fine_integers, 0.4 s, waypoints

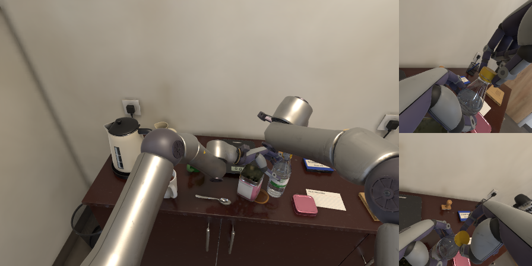R 662 -63 213, 1 0 -100, 89 -46 1, 3, tips 8 30 136, 24 67 137, 5 32 78, -11 28 71. L 660 -56 121, -20 -87 -45, -97 24 -2, 50, tips 15 -19 137, 26 -85 138, 5 -86 137, -15 -83 134. Camera 50 30 726, 73 28 -62, 35 -94 0
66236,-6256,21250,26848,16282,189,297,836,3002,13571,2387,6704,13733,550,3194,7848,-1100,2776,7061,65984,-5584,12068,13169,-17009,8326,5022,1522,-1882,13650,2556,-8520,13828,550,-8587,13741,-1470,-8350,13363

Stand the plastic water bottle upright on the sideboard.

66289,-6337,21259,26830,16319,159,475,814,2894,13569,2387,6808,13737,550,3115,7933,-1096,2776,7045,65983,-5492,11252,13387,-16906,8316,3618,1228,-4383,13140,2648,-7013,13562,550,-7505,13453,-1670,-7950,13263
